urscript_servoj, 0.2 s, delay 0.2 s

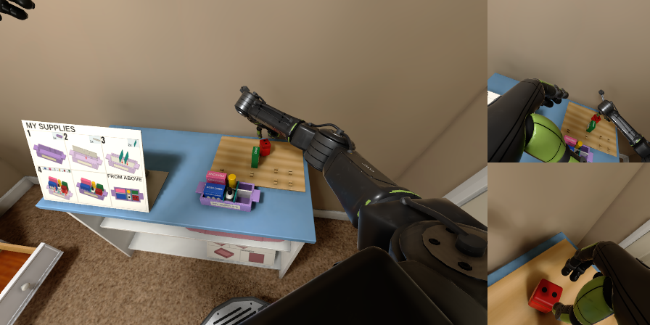R joints 64 28 -60 52 25 -97 120, 624 -391 888, 19 -2 -98, -18 -98 -1, 39, tips 15 20 125, 24 74 126, 6 74 126, -10 40 66, -22 39 59. L joints 100 38 -40 97 95 -90 82, 441 82 1391, -12 -77 -62, -99 7 11, 96, tips 15 12 123, 21 -106 124, 4 -106 125, -13 -107 122, -28 -104 102. Torso joints 456. Base. Head -25 48. Camera 96 -34 1423, 60 -29 -75, -43 -90 0
servoj([1.1183, 0.4940, -1.0471, 0.9043, 0.4375, -1.6897, 2.0999]) # right
rq_move(151) # right
set_thumb([0.015, 0.020, 0.125]) # right
set_index([0.024, 0.074, 0.126]) # right
set_middle([0.006, 0.074, 0.126]) # right
set_ring([-0.010, 0.040, 0.066]) # right
set_little([-0.022, 0.039, 0.059]) # right
servoj([1.7408, 0.6650, -0.6900, 1.6874, 1.6638, -1.5635, 1.4287]) # left
rq_move(0) # left
set_thumb([0.015, 0.012, 0.123]) # left
set_index([0.021, -0.106, 0.124]) # left
set_middle([0.004, -0.106, 0.125]) # left
set_ring([-0.013, -0.107, 0.122]) # left
set_little([-0.028, -0.104, 0.102]) # left
set_torso([0.456])
set_base([0.000, 0.000, 0.0000])
set_head([-0.4425, 0.8393])

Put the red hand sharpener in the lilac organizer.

servoj([1.1285, 0.4790, -1.0506, 0.8652, 0.4305, -1.6818, 2.0924]) # right
set_thumb([0.014, 0.020, 0.125]) # right
set_index([0.023, 0.074, 0.126]) # right
set_little([-0.021, 0.039, 0.059]) # right
